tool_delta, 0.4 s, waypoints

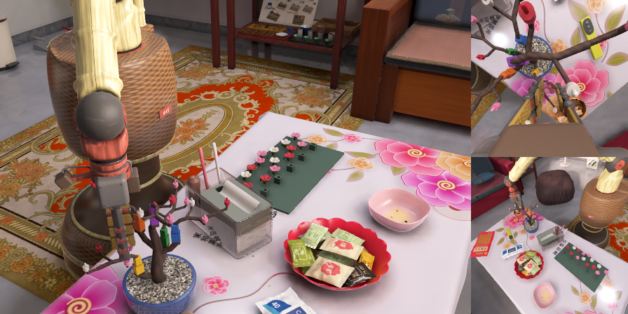R -224 636 737, 0 100 1, 24 1 -97, 26. Base. Camera 855, -1 51 86, 100 1 0

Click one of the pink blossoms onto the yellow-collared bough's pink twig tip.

R500498519499498500496 B500500500
